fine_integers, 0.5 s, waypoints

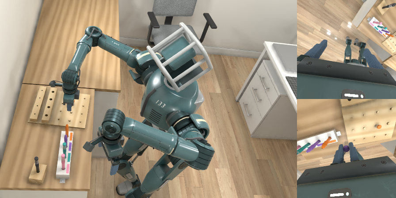R 433 -233 172, 0 0 -100, -39 -92 0, 17. L 440 254 450, 0 0 -100, 0 -100 0, 110. Base. Camera 734 791 1428, -41 -55 -72, -89 42 19
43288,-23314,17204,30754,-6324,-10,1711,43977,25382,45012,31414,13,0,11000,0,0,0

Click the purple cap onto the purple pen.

48310,-11421,20295,30883,-5747,33,11,43958,25351,45052,31412,6,9,11000,-19,-17,0
